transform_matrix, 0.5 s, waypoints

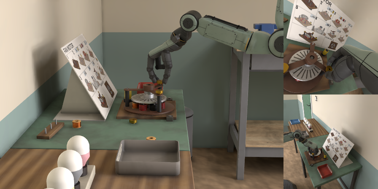R 525 -159 114, 0 0 -100, 86 -51 0, 21, tips 20 35 149, 31 74 150, 8 76 150, -13 48 80. Base. Camera 529 1663 511, 4 -97 -25, -100 -4 -1
matrix: 0.511 0.860 -0.002 0.525 0.860 -0.511 -0.002 -0.159 -0.003 -0.001 -1.000 0.114; gripper: 0.021; thumb: 0.020 0.035 0.149; index: 0.031 0.074 0.150; middle: 0.008 0.076 0.150; ring: -0.013 0.048 0.080
base: 0.000 0.000 0.000

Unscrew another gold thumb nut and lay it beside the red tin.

matrix: 0.511 0.860 -0.003 0.525 0.860 -0.511 -0.002 -0.159 -0.003 -0.001 -1.000 0.114; gripper: 0.003; thumb: 0.021 0.057 0.143; index: 0.029 0.064 0.147; middle: 0.007 0.067 0.147; ring: -0.013 0.048 0.076
